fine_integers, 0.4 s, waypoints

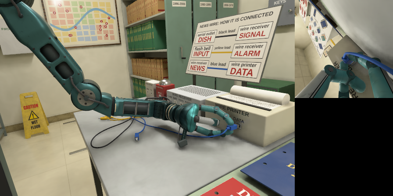R 574 -294 52, 67 -73 -17, 66 68 -31, 21, tips 0 30 105, 18 10 155, -6 3 151. Base. Camera 141 -635 298, 43 86 -27, 88 -47 -8
57418,-29357,5171,4559,17649,-8320,2121,0,2970,10540,1757,1014,15508,-583,337,15093,0,0,0

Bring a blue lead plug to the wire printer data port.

58970,-29356,5148,4515,17677,-8307,619,0,2962,10546,252,212,14811,751,-425,14138,-1,0,0
